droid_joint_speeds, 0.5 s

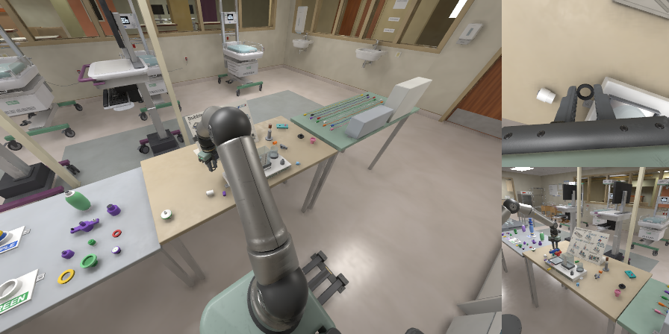R joints 7 42 3 83 -2 55 -30, 638 -53 100, 1 0 -100, 44 -90 0, 24. Torso joints 490. Base. Camera 2 107 706, 61 -38 -69, -52 -85 0

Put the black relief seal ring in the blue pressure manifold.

[0.13, -0.45, -0.12, 0.28, 0.09, 0.16, 0.21, 1.00, 0.000, 0.000, 0.000, 0.000]
